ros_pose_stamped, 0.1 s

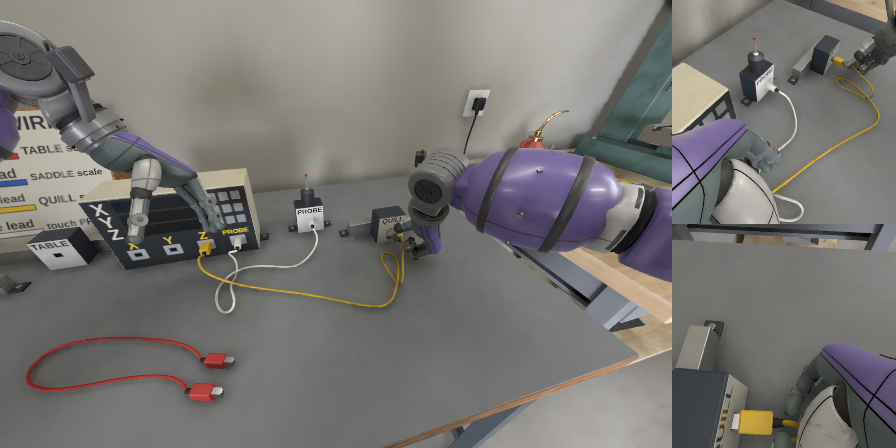R 641 -43 27, 27 58 -77, 17 -81 -56, 9, tips 18 30 106, 18 64 108, 6 44 74, -10 40 66. L 439 286 174, -49 -36 -79, -87 25 42, 96, tips 15 12 123, 21 -106 124, 4 -106 125, -13 -107 122. Base. Camera 205 16 379, 80 15 -58, 19 -98 0
right_pose: {position: {x: 0.6412, y: -0.0435, z: 0.0274}, orientation: {x: -0.939, y: -0.038, z: -0.156, w: 0.304}}
right_gripper: {position: 0.0095}
right_thumb: {thumb_x: 0.0175, thumb_y: 0.0296, thumb_z: 0.1061}
right_index: {index_x: 0.0180, index_y: 0.0642, index_z: 0.1078}
right_middle: {middle_x: 0.0063, middle_y: 0.0438, middle_z: 0.0738}
right_ring: {ring_x: -0.0100, ring_y: 0.0401, ring_z: 0.0661}
left_pose: {position: {x: 0.4390, y: 0.2863, z: 0.1741}, orientation: {x: 0.610, y: -0.724, z: -0.020, w: 0.322}}
left_gripper: {position: 0.0960}
left_thumb: {thumb_x: 0.0150, thumb_y: 0.0120, thumb_z: 0.1231}
left_index: {index_x: 0.0211, index_y: -0.1057, index_z: 0.1242}
left_middle: {middle_x: 0.0040, middle_y: -0.1062, middle_z: 0.1253}
left_ring: {ring_x: -0.0125, ring_y: -0.1069, ring_z: 0.1215}
base: {forward: 0.0000, left: 0.0000, turn_left: 0.000}

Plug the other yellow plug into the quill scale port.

right_pose: {position: {x: 0.6441, y: -0.0424, z: 0.0264}, orientation: {x: -0.938, y: -0.037, z: -0.156, w: 0.308}}
right_gripper: {position: 0.0028}
right_thumb: {thumb_x: 0.0175, thumb_y: 0.0338, thumb_z: 0.1059}
right_index: {index_x: 0.0180, index_y: 0.0589, index_z: 0.1076}
right_middle: {middle_x: 0.0062, middle_y: 0.0436, middle_z: 0.0746}
right_ring: {ring_x: -0.0100, ring_y: 0.0401, ring_z: 0.0658}
left_pose: {position: {x: 0.4391, y: 0.2862, z: 0.1741}, orientation: {x: 0.610, y: -0.724, z: -0.020, w: 0.322}}
